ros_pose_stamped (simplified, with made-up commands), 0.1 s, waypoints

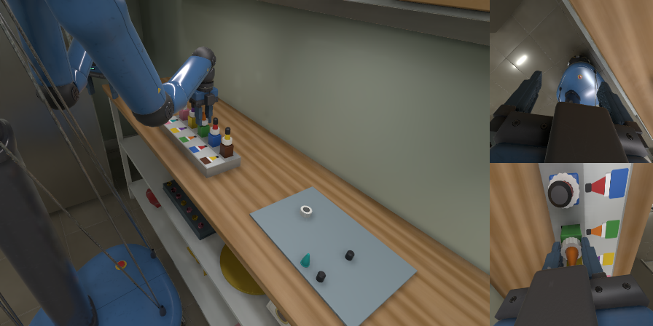R 477 77 102, 0 0 -100, -100 -7 0, 33. L 226 449 116, 3 4 -100, 66 -75 -1, 94. Base. Camera 9 -704 555, 55 61 -57, 78 -61 10
right_pose: {position: {x: 0.4775, y: 0.0766, z: 0.1017}, orientation: {x: -0.730, y: 0.683, z: 0.000, w: 0.001}}
right_gripper: {position: 0.0328}
left_pose: {position: {x: 0.2265, y: 0.4493, z: 0.1157}, orientation: {x: -0.936, y: -0.350, z: -0.018, w: 0.012}}
left_gripper: {position: 0.0940}
base: {forward: 0.0000, left: 0.0000, turn_left: 0.000}

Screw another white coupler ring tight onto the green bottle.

right_pose: {position: {x: 0.4774, y: 0.0760, z: 0.1007}, orientation: {x: -0.475, y: 0.880, z: 0.000, w: 0.000}}
right_gripper: {position: 0.0262}
left_pose: {position: {x: 0.2267, y: 0.4487, z: 0.1158}, orientation: {x: -0.936, y: -0.350, z: -0.018, w: 0.012}}
base: {forward: -0.0001, left: -0.0001, turn_left: 0.000}
